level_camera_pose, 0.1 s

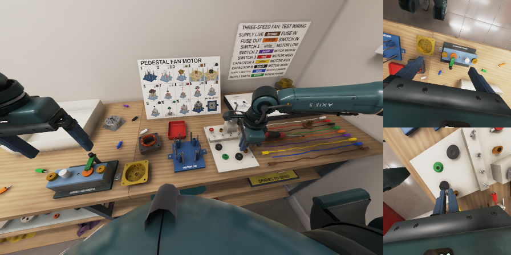R 197 400 298, 0 100 1, 8 -1 100, 7. L -307 245 176, 0 100 0, -99 0 -16, 110. Base. Head -10 45. Camera 474, 0 71 71, 100 0 0
R549600324500600501508499600007 L423561294500600500401500484110 B500500500 E500500

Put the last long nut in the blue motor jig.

R542597326500600501466500594005
